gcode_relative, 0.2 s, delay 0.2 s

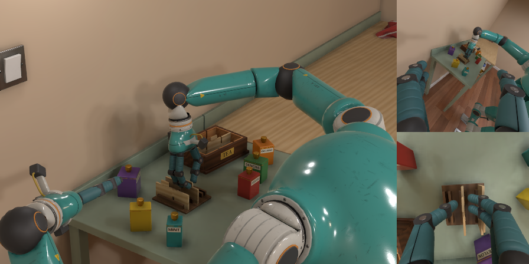R 531 -221 68, -17 1 -99, 9 100 -1, 18, tips 0 -18 145, 12 17 147, -12 17 147. L 431 283 300, 37 -89 -27, -81 -45 38, 126, tips 0 75 145, 12 -74 147, -12 -74 147. Base. Camera -337 1046 918, 50 -76 -42, -83 -56 1

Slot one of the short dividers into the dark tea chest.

T1 G91 G1 X-0.1 Y-0.1 Z-0.8 A0.0 B0.0 C0.0 S13.7
T1 M100 (thumb) 0.0 4.1 0.0
T1 M100 (index) 0.0 -4.3 0.0
T1 M100 (middle) 0.0 -4.1 0.0
